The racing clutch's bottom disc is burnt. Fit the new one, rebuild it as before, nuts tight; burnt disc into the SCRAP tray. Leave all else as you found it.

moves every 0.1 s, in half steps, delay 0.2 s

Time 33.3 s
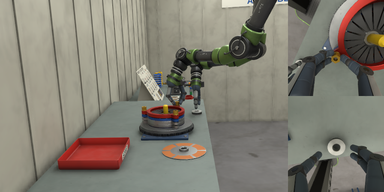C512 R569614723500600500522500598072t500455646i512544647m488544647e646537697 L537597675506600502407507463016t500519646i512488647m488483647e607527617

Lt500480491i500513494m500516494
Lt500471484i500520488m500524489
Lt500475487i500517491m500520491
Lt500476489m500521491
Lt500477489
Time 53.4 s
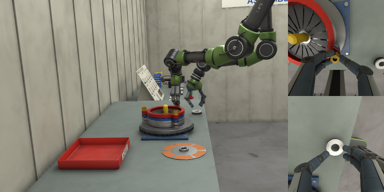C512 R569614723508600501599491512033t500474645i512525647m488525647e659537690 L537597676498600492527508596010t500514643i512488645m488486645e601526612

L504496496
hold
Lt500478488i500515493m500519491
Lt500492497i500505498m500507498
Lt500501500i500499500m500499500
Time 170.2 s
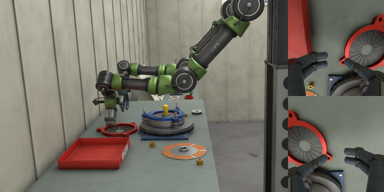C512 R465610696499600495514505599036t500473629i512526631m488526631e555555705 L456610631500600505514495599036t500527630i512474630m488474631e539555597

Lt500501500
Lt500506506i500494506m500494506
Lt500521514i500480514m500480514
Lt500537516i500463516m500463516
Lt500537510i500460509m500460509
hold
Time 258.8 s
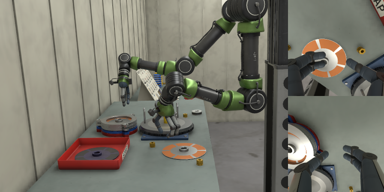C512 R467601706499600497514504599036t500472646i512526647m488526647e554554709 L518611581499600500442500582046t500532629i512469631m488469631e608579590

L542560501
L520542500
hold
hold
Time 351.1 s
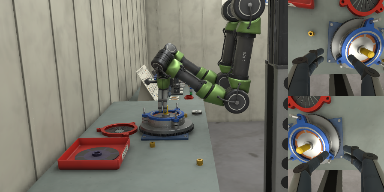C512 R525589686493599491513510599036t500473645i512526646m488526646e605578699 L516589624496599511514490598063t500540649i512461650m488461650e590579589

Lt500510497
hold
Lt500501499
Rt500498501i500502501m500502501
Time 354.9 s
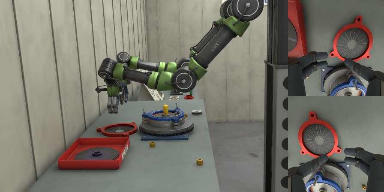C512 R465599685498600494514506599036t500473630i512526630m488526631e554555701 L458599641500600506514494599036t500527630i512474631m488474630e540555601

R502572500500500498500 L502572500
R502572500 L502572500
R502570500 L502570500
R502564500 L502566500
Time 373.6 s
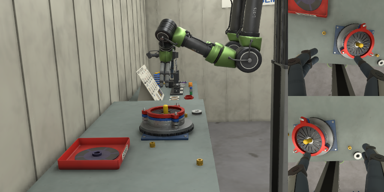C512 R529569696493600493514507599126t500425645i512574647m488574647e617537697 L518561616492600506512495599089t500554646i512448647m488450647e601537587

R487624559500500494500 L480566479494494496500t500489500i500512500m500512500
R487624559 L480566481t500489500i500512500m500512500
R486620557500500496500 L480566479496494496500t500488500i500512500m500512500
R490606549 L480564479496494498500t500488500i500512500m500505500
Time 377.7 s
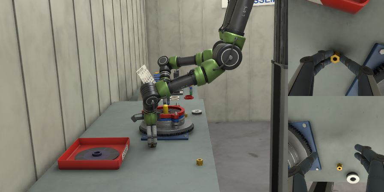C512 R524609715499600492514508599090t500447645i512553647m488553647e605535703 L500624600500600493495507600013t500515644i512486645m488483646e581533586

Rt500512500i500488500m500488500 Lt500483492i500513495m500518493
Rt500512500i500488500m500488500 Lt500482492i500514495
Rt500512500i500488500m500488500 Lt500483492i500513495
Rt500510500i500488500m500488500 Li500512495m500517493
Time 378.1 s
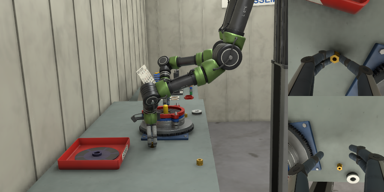C512 R524609715499600492514508599060t500462645i512539647m488539647e605535703 L500624600500600493495507600011t500514644i512487645m488484646e581533586

Rt500509498i500493499m500493499
Rt500503500i500497500m500498500 Lt500484493m500516494
Rt500507498i500494499m500494499
Rt500517494i500486496m500486496 Lt500485493i500511495
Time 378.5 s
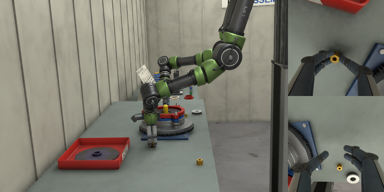C512 R524609715499600492514508599036t500474645i512527646m488527646e605535703 L500624600500600493495507600011t500514644i512487645m488484646e581533586

Rt500502500i500498500m500498500 Li500511496
Rt500494502i500503501m500503501 L502494498
R502498500502504500500 L502472500500494500500
R502498500504512500500t500494502 L502444500498486500500
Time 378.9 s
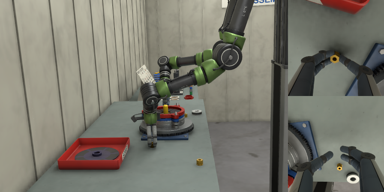C512 R524609715499600492514508599017t500484642i512519644m488519644e605535703 L500624600500600493495507600011t500514644i512487645m488484646e581533586

R502498498508532499500 L502408500498474500500
R502498498510554497500 L502382500496466500500
R502498498510578497500 L502364504496460500500
R504500498510594495500 L501360514496458500500t500483493i500513495m500517493
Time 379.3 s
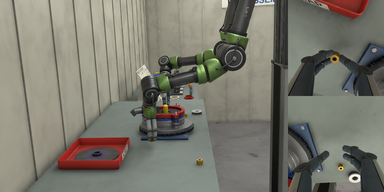C512 R524609715499600495524505597034t500474645i512525646m488525646e607535703 L500615599501600492487508599012t500514644i512487645m488484646e584534586

R502498498510602495500 L499372540496456498500t500481491i500515494m500519492
R500498498508606493500 L494392573496456498500t500479489i500517492m500521490
R500498498508606493500 L490426605498458498500
R500498498506604494500 L486456627498458498500i500516493m500521491
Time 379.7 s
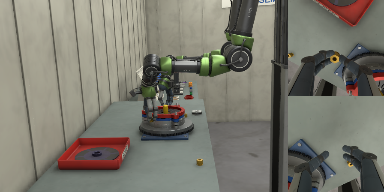C512 R524609715502600501568498574034t500474646i512525646m488525646e614537699 L500594603503599490465510593011t500514644i512488645m488484646e591535587

R498498500504588494500 L487480639498458498500
R498498498502566496500 L485490644498458498500
R500498498502540498500 L485496646498462498500t500484493i500512495m500517493
L485498646500470500500
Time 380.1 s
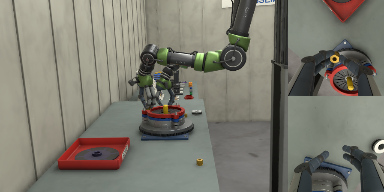C512 R524609715507600502596493528034t500474646i512525646m488525646e619537697 L497587622507599489444513582011t500514643i512488645m488484645e588535591

L485498646500480500500t500481491i500515494m500519492
L487502639t500478489i500517493m500521491
L491518613
L494534579t500479489i500516492
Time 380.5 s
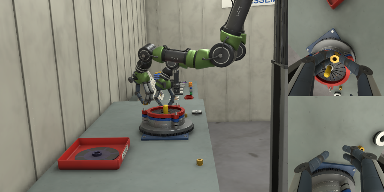C512 R524609715508600502598492516034t500474646i512525646m488525646e620537696 L495587645509599489432514572011t500514644i512488645m488484646e580532599

L499534544
hold
Lt500482491i500514494m500519492
Lt500486494i500510496m500515494
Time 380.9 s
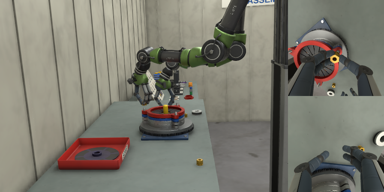C512 R524609715508600502598492516034t500474646i512525646m488525646e620537696 L493591658510599489431515571011t500514643i512488645m488484645e574528607

hold
hold
L500504498502500502500
L498508498504500504500
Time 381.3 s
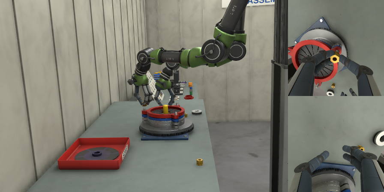C512 R524609715508600502598492516034t500474646i512525646m488525646e620537696 L493592659509599490431514571011t500514644i512488645m488484646e574528607

L498512498504500504500
L500512498
L500514498502500502500
L502514498
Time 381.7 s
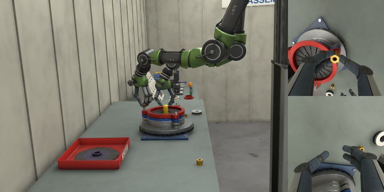C512 R524609715508600502598492516034t500474646i512525646m488525646e620537696 L493593659508599491431512571011t500514644i512488645m488484646e575528607

L502514498
L502514498
hold
L502504500
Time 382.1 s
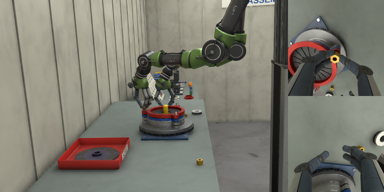C512 R524609715508600502598492516034t500474646i512525646m488525646e620537696 L493596659508599492431511571011t500514644i512488645m488484646e575528606

Lt500484493i500512495m500517493
Lt500482492i500514494m500519492
Lt500479490i500516493m500521491
Lt500478489i500517492m500522490
L502502500500508500500
L504500500500546500500t500479490
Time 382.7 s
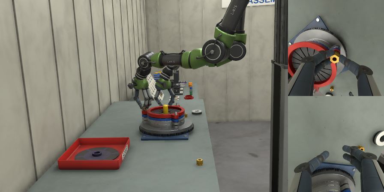C512 R524609715508600502598492516034t500474646i512525646m488525646e620537696 L493596659507599492431511571011t500513643i512488645m488484645e575528606

L506496500500588500500
L506496502500624500500
L508496501500642500500
L508496499502650500500
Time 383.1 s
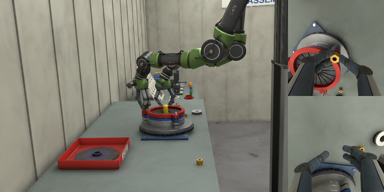C512 R524609715508600502598492516034t500474646i512525646m488525646e620537696 L493596659505599490453512588011t500514644i512488645m488485645e574528606

L508496499502654498500
L508496497502654498500
L508496495500656498500
L508496495500656498500t500480490i500516493m500521491
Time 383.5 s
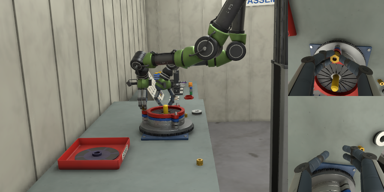C512 R524609715508600502598492516034t500474646i512525646m488525646e620537696 L493596659496599489532512594011t500514644i512488645m488485645e567525608

L508496493500654498500
L505496492500654498500
L503496492498654498500
L503496492496654498500
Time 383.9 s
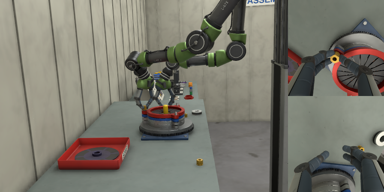C512 R524609715508600502598492516034t500474646i512525646m488525646e620537696 L494597659488599496592512538011t500514644i512488645m488485646e559518613

L501496492496654498500
L499496492496654498500
L499496492496654498500
L497496492496654500500
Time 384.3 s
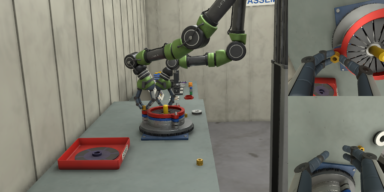C512 R524609715508600502598492516034t500474646i512525646m488525646e620537696 L494597658489599506589512457011t500514644i512488645m488485646e555513619

L496496494496656502500
L496496494498656502500
L496496496498656502500
L494496498498654502500
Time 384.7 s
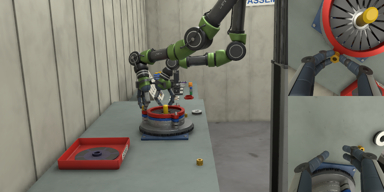C512 R524609715508600502598492516034t500474646i512525646m488525646e620537696 L494597658497599512527512404011t500514644i512488645m488485646e559515621

L494496498496654502500
L496496500498654504500
L496496502498656504500t500481491i500515493m500520491
L496496502498656504500
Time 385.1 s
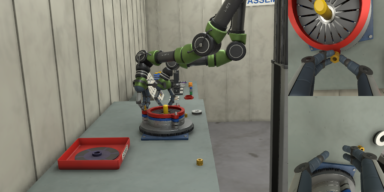C512 R524609715508600502598492516034t500474646i512525646m488525646e620537696 L493597657507599510446512417011t500514644i512488645m488485646e567521617

L498496504500650504500
L498496502500610504500
L498496502500564504500
L500496500
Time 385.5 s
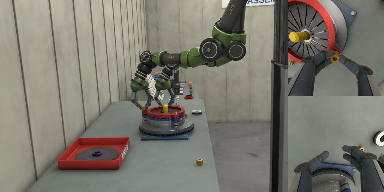C512 R524609715508600502598492516034t500474646i512525646m488525646e620537696 L493597658512599502402512485011t500514644i512488645m488485646e574527611

hold
hold
hold
Lt500485493i500512495m500516493
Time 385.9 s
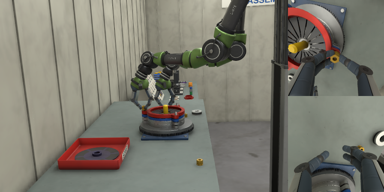C512 R524609715508600502598492516034t500474646i512525646m488525646e620537696 L493597658510599499401510503011t500514644i512488645m488485646e575528609

Lt500494498i500505498m500507498
Lt500501500i500499500m500499500
Lt500502500i500498500m500499500
Lt500503500i500497500m500498500
Lt500504500i500497500m500497500
Lt500507501i500491500m500493500
Lt500507501i500489500m500493499
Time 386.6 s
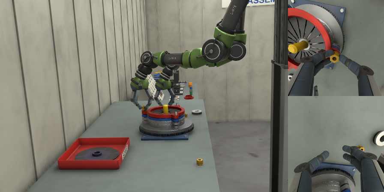C512 R524609715508600502598492516034t500474646i512525646m488525646e620537696 L492596658510599500401510503016t500516644i512485646m488481646e575528609

Lt500506501i500489501m500496500
Li500496501
L502500498500496500500i500500501
L504498498500458500500t500501500i500502500
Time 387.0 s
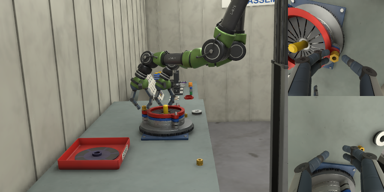C512 R524609715508600502598492516034t500474646i512525646m488525646e620537696 L492596658510599500401510503032t500524645i512475646m488475646e575528609

L506496496500410500500
L508496495500370500500
L504496496500352502500
L502496496498344502500
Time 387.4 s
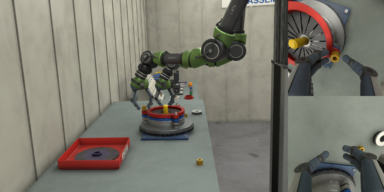C512 R524609715508600502598492516034t500474646i512525646m488525646e620537696 L493596658511599502402511485034t500525645i512474647m488475646e575527610

L502496498498342502500
L502496496496342502500
L504496496496342502500
L504496496496342500500
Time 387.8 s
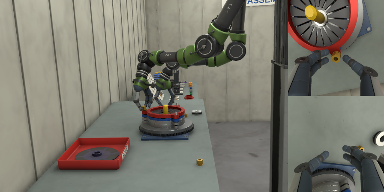C512 R524609715508600502598492516034t500474646i512525646m488525646e620537696 L493596658506599510445511417034t500526645i512475647m488475646e568522616

L506496496498342500500
L504496496498342498500
L504498496498342498500
L504496498500342496500
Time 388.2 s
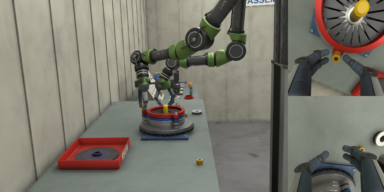C512 R524609715508600502598492516034t500474646i512525646m488525646e620537696 L494596658496599510528511405034t500526645i512475647m488475646e559515621

L504496498500342496500
L506496498500342496500
L504498498500342498500
L506498500502342498500
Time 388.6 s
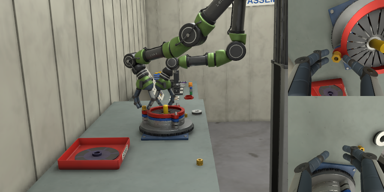C512 R524609715508600502598492516034t500474646i512525646m488525646e620537696 L493596658490599504591510460034t500526645i512475647m488475646e553511620

L504498500504342498500
L504498500504342498500
L502498500504342498500
L502496500504342498500
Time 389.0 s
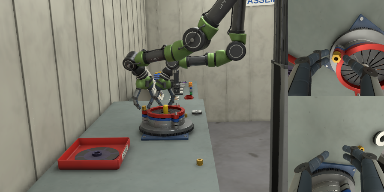C512 R524609715508600502598492516034t500474646i512525646m488525646e620537696 L493596658491599495589510544034t500526645i512475647m488475646e557516614

L502496500504342500500
L502500500504342502500
L502502502506346502500
L502502504506386502500
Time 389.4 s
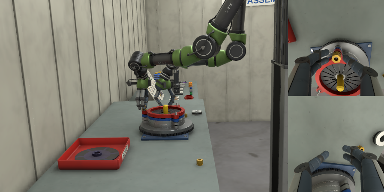C512 R524609715508600502598492516034t500474646i512525646m488525646e620537696 L493596658498600491524509597034t500526645i512475647m488475646e566524608

L502500504506434502500
L502498502502472502500
hold
hold
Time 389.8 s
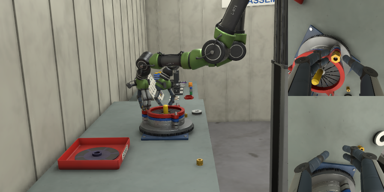C512 R524609715508600502598492516034t500474646i512525646m488525646e620537696 L493597658503600493457507590034t500526645i512475647m488475646e574529605

hold
Lt500498500i500503500m500503500
Lt500489500i500512500m500511500
Lm500512500
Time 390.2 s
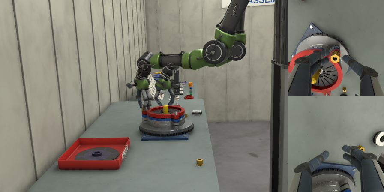C512 R524609715508600502598492516034t500474646i512525646m488525646e620537696 L493597659503600494453507588034t500526645i512475647m488475646e575529605

Lt500489500i500512500m500512500
Lt500493498i500506498m500506498
Lt500482491i500514494m500514494
L502500498500504500500t500471482i500523488m500523488
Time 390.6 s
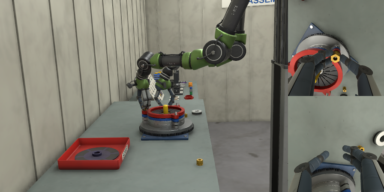C512 R524609715508600502598492516034t500474646i512525646m488525646e620537696 L493596659503600494454507588015t500516646i512485647m488485647e575529605

L502500498500538500500t500471482i500523488m500523488
L504498496500578500500t500469481i500526487m500525487
L506498496500618500500
L504498496500642500500m500525488
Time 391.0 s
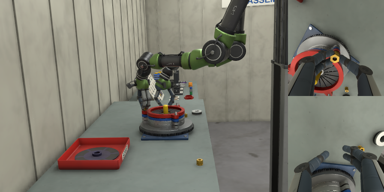C512 R524609715508600502598492516034t500474646i512525646m488525646e620537696 L493597659502600493462507592010t500514644i512487646m488487645e575529605

L504498496502654500500
L504496496502660498500
L504496494502662498500
L502496494500662498500
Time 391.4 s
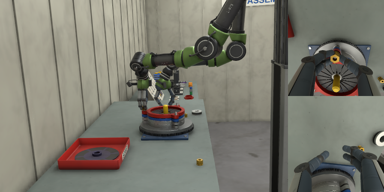C512 R524609715508600502598492516034t500474646i512525646m488525646e620537696 L494597659496600492535509593010t500514644i512487646m488487645e567525607

L502496494500662496500
L502496494500662496500
L500496494500660496500
L500496494498660496500
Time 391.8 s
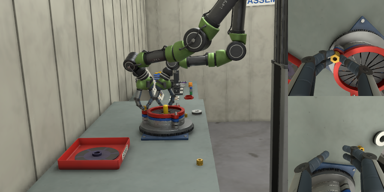C512 R524609715508600502598492516034t500474646i512525646m488525646e620537696 L494597658491600497594509531010t500514644i512487646m488487645e556516614

L500496494498662498500
L498496496498662498500
L498496496498662498500
L498496496496662500500
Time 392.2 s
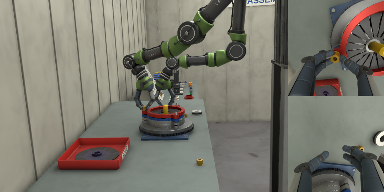C512 R524609715508600502598492516034t500474646i512525646m488525646e620537696 L494597658493600505585508447010t500514644i512487646m488487645e551509621

L498496498496662500500
L498496498496662502500
L498496500496662502500
L498496500496662502500
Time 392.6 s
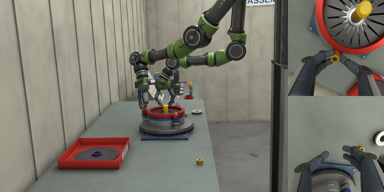C512 R524609715508600502598492516034t500474646i512525646m488525646e620537696 L493597658499600508513508401010t500514644i512487646m488487645e558513622

L500496500496662502500
L500496502498664502500
L502498502498664502500
L502496502498658504500
